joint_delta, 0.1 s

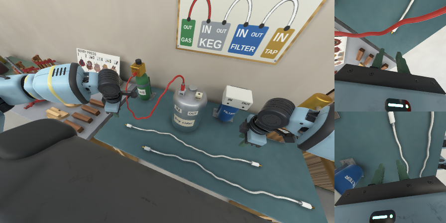R joints 109 42 -100 105 79 -79 155, 496 -203 139, 7 -4 -100, -100 1 -7, 34. L joints 105 71 -93 122 70 -93 -14, 412 397 167, 6 27 -96, -91 -39 -17, 34. Torso joints 438. Base. Camera 168 28 604, 60 23 -77, 37 -93 0

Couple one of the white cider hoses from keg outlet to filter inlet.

R493507455497459468490500 L468449466475469506458500 B500500500
